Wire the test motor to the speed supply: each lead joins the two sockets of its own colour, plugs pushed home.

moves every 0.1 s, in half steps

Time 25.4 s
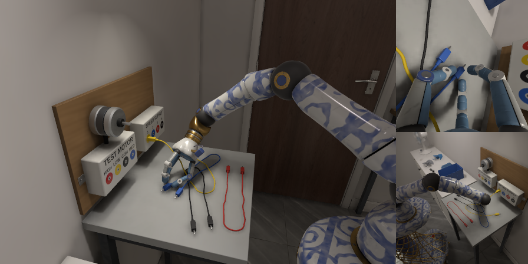C525 R478617409453567442412461527025t500479646i518510647m482511646e557532397

R494520492
R498514496
R500510500
R497506500
R499504502t500497502
R499502502t500496503m499499501
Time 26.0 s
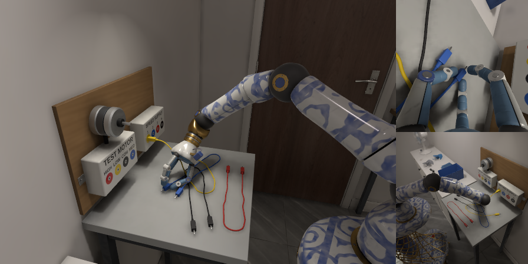C525 R478619408453567442412461527023t500482645i518510647m483511646e556534397

Rt500495503
hold
Rt500494502
hold
Rt500494502
Rt500507501m511494501
Rt500515501
Rm511494500
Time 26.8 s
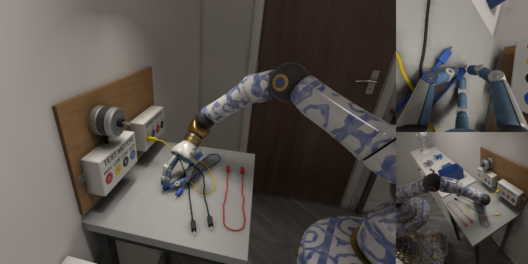C525 R478619409453567443412461527018t500485647i518510647m486508648e557534397

Rt500510499m512491498
Rt500507498m513487495
Rt500506498m512486494
Rm511485493
hold
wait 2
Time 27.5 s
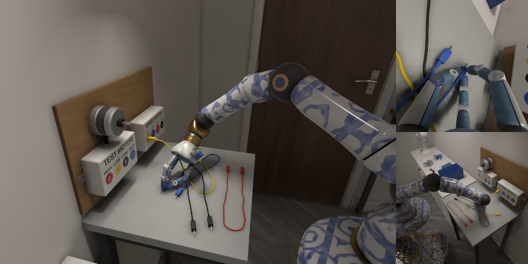C525 R478619409453567443412461527014t500490650i518510647m490511652e557533397

R508496509500502500500
R517488523
R530470539500504500500
R537452546500510500500
R531440535500520500500
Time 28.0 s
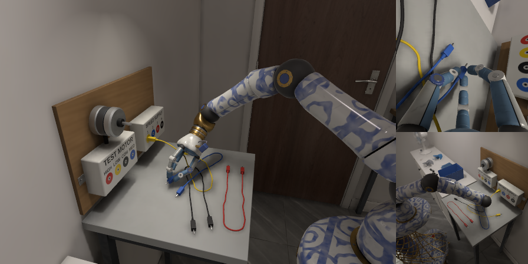C525 R482615414452567444413461529015t500489650i518510647m490511652e561530399

R517436520500530500500
R507442514500538500500
R501452517498540499500
R500462524498540499500
R498470533500538500500
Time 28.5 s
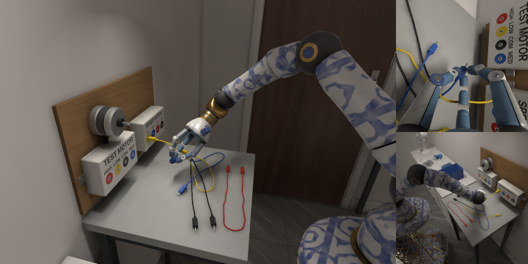C525 R485600421437567460425462554015t500489650i518510647m490511652e569514392

R498478538500538500500
R499482541500540500500
R499486541500540500500
R499484541500540500500
R497486543500540500500
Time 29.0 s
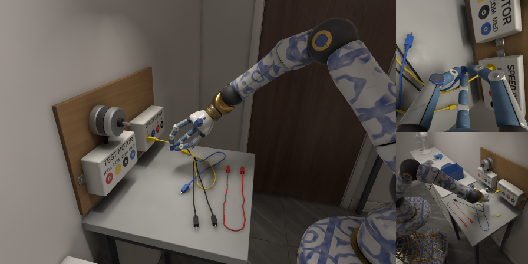C525 R484595431427567484448462577015t500489650i518510647m490510652e573508388

R496486541500540500500
R493486542500540500500
R489488540500540500500
R483492535500538500500
R476494527500534500500
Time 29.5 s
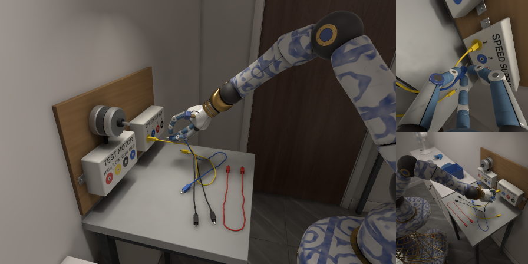C525 R481592444426567512482463591015t500489650i518510647m490510652e571506384

R472496523500528500500
R467500519500522500500
R470502513500514500500
R475504507
R486500504502502501500
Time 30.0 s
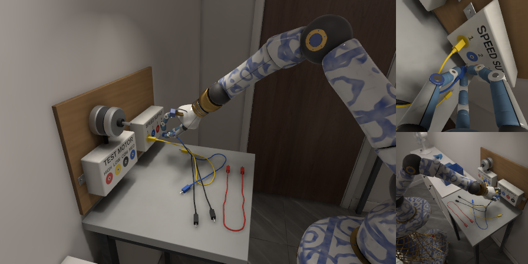C525 R474592449430567524497463593015t500489650i518510647m490510652e565508383

R494500500
hold
hold
hold
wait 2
R496498499500502500500
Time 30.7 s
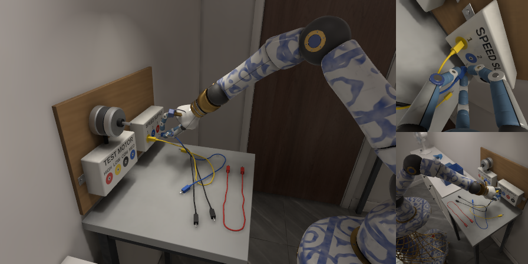C525 R473592449429566525498463593015t500489650i518510647m490510652e565508383

R491496498500504500500
R489496498500506500500
R487498499
R486498501
R489500504
